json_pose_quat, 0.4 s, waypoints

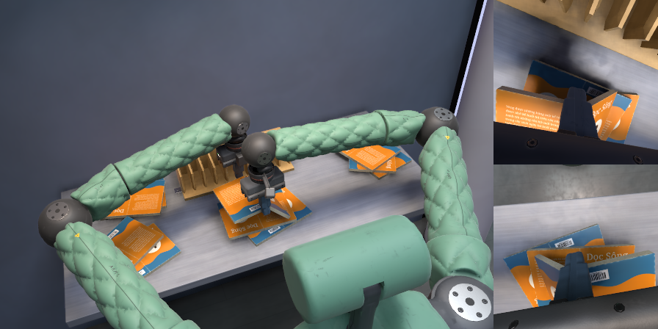R 578 -13 114, -6 -1 -100, -14 99 0, 0. L 746 12 114, 5 1 -100, 15 -99 0, 0. Base. Camera -277 253 1067, 73 -19 -66, -32 -95 -8
{"right": {"position": [0.578, -0.013, 0.114], "rotation": [0.030, 0.071, -0.997, 0.003], "gripper": 0.000}, "left": {"position": [0.746, 0.012, 0.114], "rotation": [0.002, -0.997, -0.075, -0.028], "gripper": 0.000}, "base": [0.000, 0.000, 0.000]}

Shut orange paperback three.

{"right": {"position": [0.571, -0.014, 0.123], "rotation": [0.027, 0.070, -0.997, 0.002]}, "left": {"position": [0.753, 0.011, 0.116], "rotation": [0.002, -0.997, -0.074, -0.025], "gripper": 0.040}}
